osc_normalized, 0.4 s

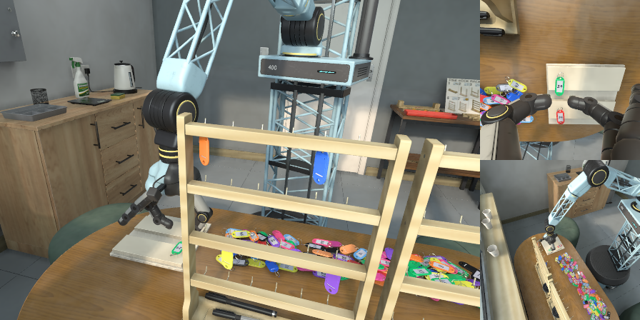R 792 33 817, 0 0 -100, 27 -96 0, 26, tips 0 -26 158, 30 125 157, 0 23 160, -30 125 157. Camera 1211 454 1227, -79 -49 -37, -54 84 4

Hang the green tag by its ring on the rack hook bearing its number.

[-0.004, -0.008, -0.239, 0.004, 0.014, -0.014, 0.66, 0.000, 0.000, 0.000, 0.000, 0.000, 0.000, 0.000, 0.000, 0.000, 0.000, 0.000, 0.000]
